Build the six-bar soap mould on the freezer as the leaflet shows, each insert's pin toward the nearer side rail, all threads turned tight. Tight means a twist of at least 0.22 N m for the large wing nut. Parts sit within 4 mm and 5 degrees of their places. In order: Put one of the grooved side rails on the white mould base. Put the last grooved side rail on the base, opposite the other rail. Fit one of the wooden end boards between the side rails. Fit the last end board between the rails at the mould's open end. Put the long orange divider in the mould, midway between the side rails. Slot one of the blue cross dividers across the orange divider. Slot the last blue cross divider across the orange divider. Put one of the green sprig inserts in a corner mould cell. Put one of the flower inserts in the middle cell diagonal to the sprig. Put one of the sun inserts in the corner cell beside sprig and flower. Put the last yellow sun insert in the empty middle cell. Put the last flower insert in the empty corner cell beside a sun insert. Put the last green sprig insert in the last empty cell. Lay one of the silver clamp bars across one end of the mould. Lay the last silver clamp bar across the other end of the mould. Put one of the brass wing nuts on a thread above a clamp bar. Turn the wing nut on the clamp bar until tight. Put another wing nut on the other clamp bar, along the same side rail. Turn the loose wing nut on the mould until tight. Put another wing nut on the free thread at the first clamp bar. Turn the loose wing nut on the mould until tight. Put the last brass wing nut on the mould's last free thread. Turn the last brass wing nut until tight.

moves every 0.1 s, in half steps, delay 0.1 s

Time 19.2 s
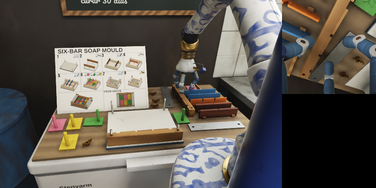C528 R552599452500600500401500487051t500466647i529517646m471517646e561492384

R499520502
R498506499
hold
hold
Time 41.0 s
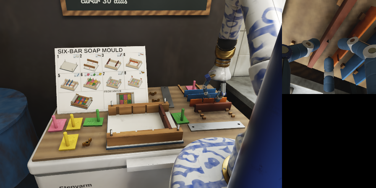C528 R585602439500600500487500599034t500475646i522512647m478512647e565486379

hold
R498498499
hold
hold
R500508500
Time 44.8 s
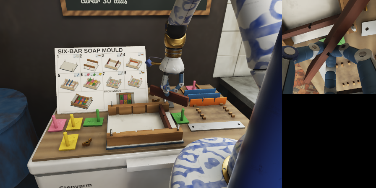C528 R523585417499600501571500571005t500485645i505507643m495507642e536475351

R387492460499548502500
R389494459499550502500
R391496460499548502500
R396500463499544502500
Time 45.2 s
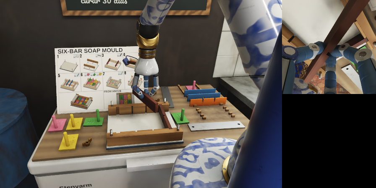C528 R499584409498600501591501541005t500485645i505507643m495507642e526477344

R414516469496538502500
R433530476498530503500
R455542485499520502500
R473544491500512500500
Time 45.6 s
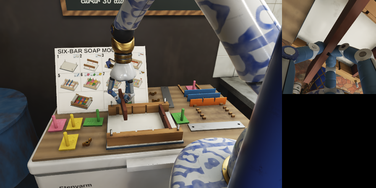C528 R481588403497600500599503517005t500485645i505507643m495507642e517483343

R489534496
R497518501
R502512501501500503500
R502510501
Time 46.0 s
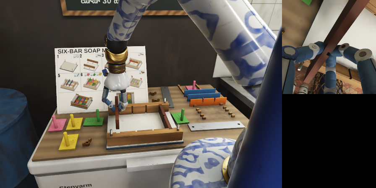C528 R479594402497600501599502513005t500485645i505507643m495507642e514485344

hold
hold
hold
hold
R500504500501500498500
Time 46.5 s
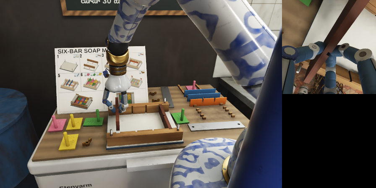C528 R479596402497600501599503513005t500485645i505507643m495507642e514486344

R502510501502502497500
R500514500
R500514500
R502516501
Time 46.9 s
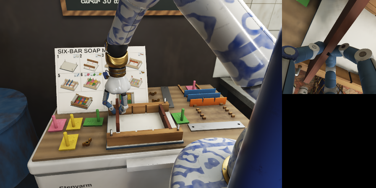C528 R479598402498600502599502512005t500485645i505507643m495507642e513487344

R502520501
R500524500
R500526500
R500526500
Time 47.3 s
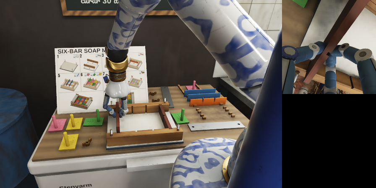C528 R479603402498600501599501512005t500485645i505507643m495507642e511489346

R500524500
R500518500
R500512500
R500506500
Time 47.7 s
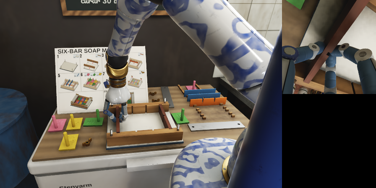C528 R479607402498600501599501512005t500485645i505507643m495507642e509491347

hold
hold
Rt500515492i485490489m514490489
R500500500t500500501i499500500m501500500
Rt500499500i501500500m499500500
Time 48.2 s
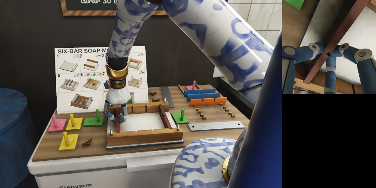C528 R479608402498600502599502512006t500484645i506507643m495507642e509491347

Rt500499500i501500500m499500500
Rt500499499i501500499m499500499
R501498498t500498499i502501499m498501499
R501488498t500495500i507503502m493503502
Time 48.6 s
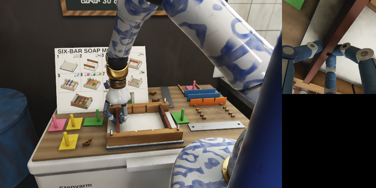C528 R479608402498600502599502512011t500481646i508508643m493508643e509491347

R500478500t500494501i509503503m490503503
R502468501t500497501i509502503m491502503
R503462502t500502501i505500502
R511456502500496500500t500503499i498497499m501498500
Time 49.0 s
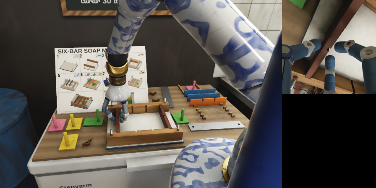C528 R479603402498600502599502512026t500476646i517511646m483511645e512488345

R525458506500490500500t500502500i501500500m499500501
R556472513500478500500m499500501
R584490520501466498500i502501501
R604500525501458498500
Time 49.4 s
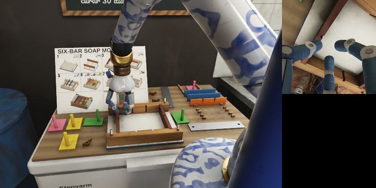C528 R488596404498600502597502524025t500479646i517510646m483510646e520482346

R615502530501452498500
R621502536501450498500e553480532
R622502538501450498500e550486533
R620502542499450497500
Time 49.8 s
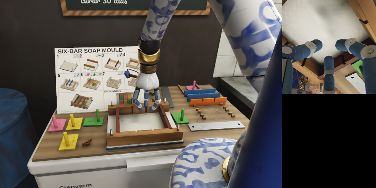C528 R512596411498600502583500556026t500479647i518510647m482510646e531478353

R616500547501450498500
R616502551501450498500
R614502555501450498500
R611502560501450498500
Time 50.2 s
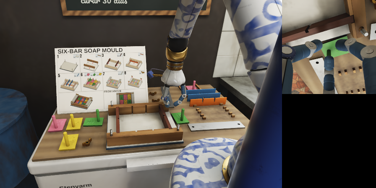C528 R537597420499600501557500582026t500479647i518510647m482510646e543478362

R609500563501450498500
R608500565501450498500
R606502569501452498500
R602502571501452498500
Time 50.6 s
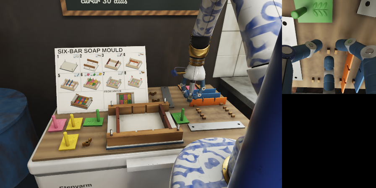C528 R561597434499600501524500597026t500479647i518510647m482510646e555482373

R597502572501454498500
R582502561501462498500
R564506548501470498500
R538516530501480498500
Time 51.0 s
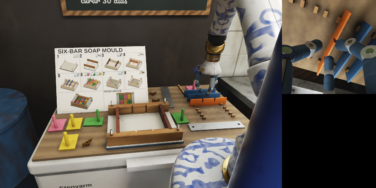C528 R580598448500600500494500600026t500479647i518510647m482510646e565490383

R517522515
R504516505503498499500
hold
hold
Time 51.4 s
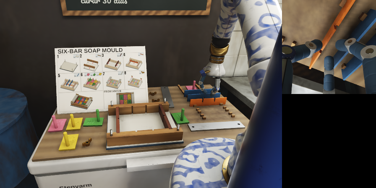C528 R584601451500600501487500599026t500479647i518510647m482510646e566492385

hold
R500508500
R498518499
R498530499
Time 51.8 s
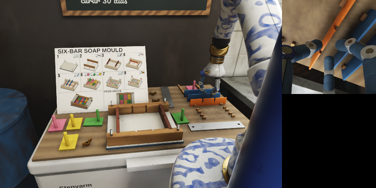C528 R584602450501600501487499599026t500479647i518510647m482510646e566493386

R500536500t500503500i498499500m502499500
R500532500t500505500i496498500m504498500
R499522502t500505500i496498500m504497500
R498512499t500505500i496497500m504497500
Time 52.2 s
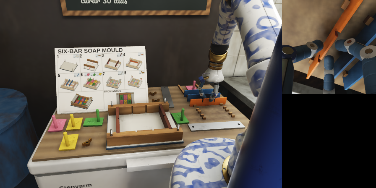C528 R583609450501600501487499599020t500483647i516509647m484509647e567496388

R500504500t500505500i496497500m504497500
Rt500505500i495497500m505498500
Rt500505500i495498500m505498500
Rt500500499i499500500m505497500
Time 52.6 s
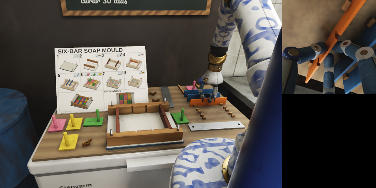C528 R583610450501600501487499599010t500488647i511507647m489507647e567496389

Rt500499499m505496499
Rm506496499
Rt500508497i491494495m508495495
Rt500520489i477486484m520487484
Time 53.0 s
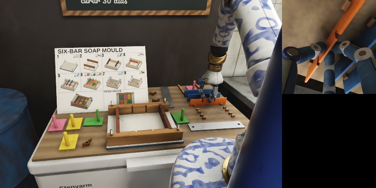C528 R583610451501600501487499599007t500486647i510506647m494505647e567496389

R500492500t500529481i468481472m530481471
R500482500t500530478i467480468m531480467
R500474500t500529479m531480468
R500470500t500529480i469481469m532480467
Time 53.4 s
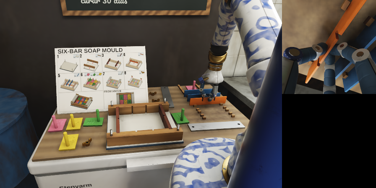C528 R583608451501600501487499599000t500490645i506504645m496504645e566495387

R499466497t500528480
R496460495
R483446490
R466434482
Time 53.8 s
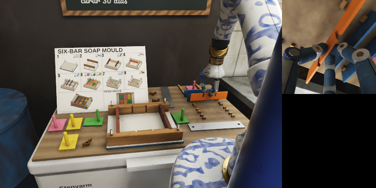C528 R583600450501600501487499599000t500490645i506505645m496505645e565490383

R442438468
R422448455
R405466448
R395480441
